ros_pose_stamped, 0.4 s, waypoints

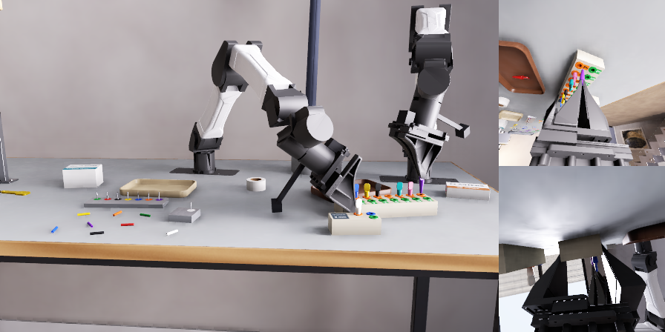R 392 116 22, -27 75 -60, -94 -34 0, 60. L 322 273 79, 20 -23 -95, 85 53 5, 2. Camera 1327 127 306, -95 -22 -21, -22 98 -1
right_pose: {position: {x: 0.3919, y: 0.1159, z: 0.0219}, orientation: {x: -0.732, y: 0.515, z: 0.366, w: 0.255}}
right_gripper: {position: 0.0598}
left_pose: {position: {x: 0.3217, y: 0.2731, z: 0.0791}, orientation: {x: 0.483, y: 0.862, z: -0.053, w: 0.148}}
left_gripper: {position: 0.0020}

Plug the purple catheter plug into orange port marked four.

right_gripper: {position: 0.0497}
left_pose: {position: {x: 0.3240, y: 0.2720, z: 0.0789}, orientation: {x: 0.383, y: 0.909, z: -0.041, w: 0.159}}
left_gripper: {position: 0.0000}
